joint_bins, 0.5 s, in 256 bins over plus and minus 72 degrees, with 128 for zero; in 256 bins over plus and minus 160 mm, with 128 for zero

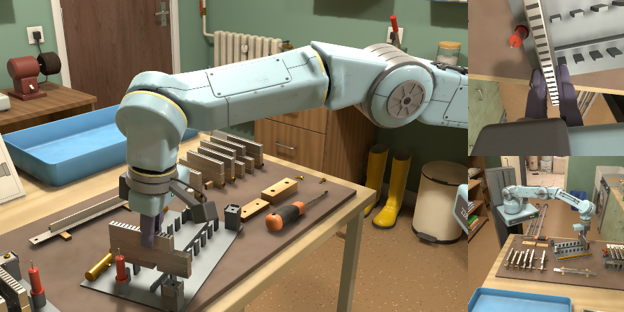R joints -22 71 -9 28 -22 90 10, 763 233 105, 11 -4 -99, -32 -95 0, 11. Torso joints 581. Base. Camera 616 791 476, 4 -92 -40, -100 -5 1

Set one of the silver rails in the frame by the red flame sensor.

128 129 128 130 129 125 129 0 128 128 128 128
